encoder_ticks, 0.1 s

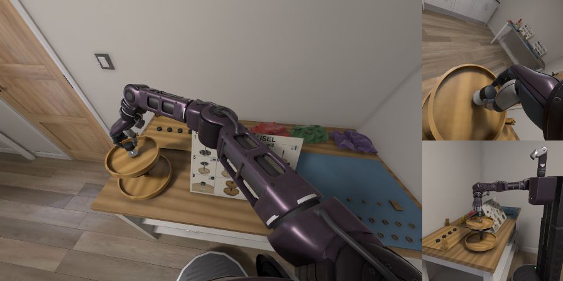R joints 88 -5 -83 47 107 -66 -42, 550 174 247, 0 0 -100, 1 100 0, 17, tips 13 19 105, 13 60 105, 5 37 53, -8 36 47, -18 35 43. Torso joints 749. Base. Head -16 46. Camera 129 -22 631, 67 -19 -72, -28 -96 0
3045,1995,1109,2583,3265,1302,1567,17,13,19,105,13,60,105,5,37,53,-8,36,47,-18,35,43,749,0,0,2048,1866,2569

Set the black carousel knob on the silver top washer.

3046,1987,1096,2569,3281,1309,1554,2,13,30,102,14,48,102,5,37,53,-8,35,48,-18,35,43,747,0,0,2048,1864,2570
